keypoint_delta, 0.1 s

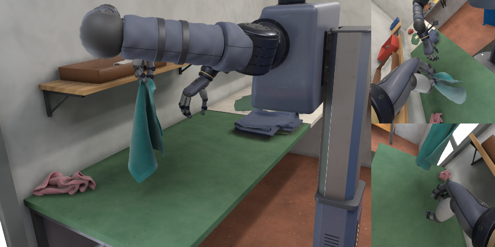R 18 394 1282, 1 100 0, -90 1 -43, 41, tips 15 19 124, 21 75 125, 4 75 125, -13 75 122, -28 77 110. L -143 218 1098, 0 100 -1, -64 0 -77, 0, tips 19 -47 120, 22 -61 126, 6 -60 126, -13 -52 122, -28 -54 110. Base. Camera 647, -2 32 95, 100 5 0

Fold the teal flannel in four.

R500500500504500502496500498t500500500i500500500m500500500r500500500l500500500 L500500500t501471482i497527487m500514493r500500500l500500500 B500500500
